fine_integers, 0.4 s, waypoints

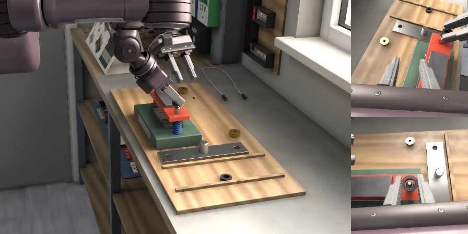R 478 -44 146, 68 6 -73, 7 -100 -1, 25. L 539 68 161, 18 -72 -67, -97 -24 0, 35. Base. Camera 60 -1318 698, 28 87 -41, 95 -30 3
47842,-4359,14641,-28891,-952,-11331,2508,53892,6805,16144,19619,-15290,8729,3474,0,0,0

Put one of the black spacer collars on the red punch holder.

47900,-4407,13121,-28881,-955,-11338,46,53894,6805,16147,19626,-15295,8722,3474,11,-9,-1
